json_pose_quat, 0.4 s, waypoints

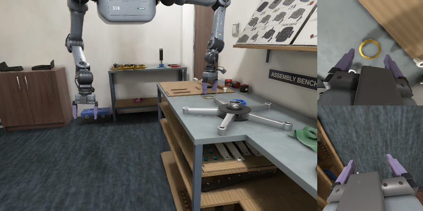R 171 -294 -11, 4 -11 -99, -21 -97 10, 94. L 148 475 47, 0 0 -100, -35 94 0, 90. Base. Camera 1268 -228 363, -91 29 -30, 31 95 -3
{"right": {"position": [0.171, -0.294, -0.011], "rotation": [0.055, 0.993, -0.103, 0.024], "gripper": 0.094}, "left": {"position": [0.148, 0.475, 0.047], "rotation": [0.000, -0.175, 0.985, -0.001], "gripper": 0.090}, "base": [0.000, 0.000, 0.000]}

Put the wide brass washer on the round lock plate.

{"right": {"position": [0.172, -0.295, -0.010]}, "left": {"position": [0.148, 0.473, 0.013], "rotation": [0.000, -0.176, 0.984, -0.001]}}
